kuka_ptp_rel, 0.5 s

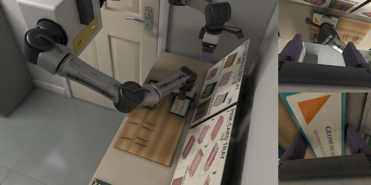R joints 63 0 -88 62 65 -79 -25, 539 66 22, 0 0 -100, 100 -3 0, 92. L joints 88 19 -73 76 84 -105 56, 606 84 350, 0 0 -100, 0 -100 0, 94. Torso joints 404. Base. Camera 663 -805 1048, -25 61 -75, 93 37 -1

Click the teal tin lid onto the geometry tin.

R: PTP_REL {A1 -0.11, A2 -0.02, A3 -0.03, A4 -0.13, A5 -0.06, A6 0.11, A7 -0.05}
R: GRIP(72.5)
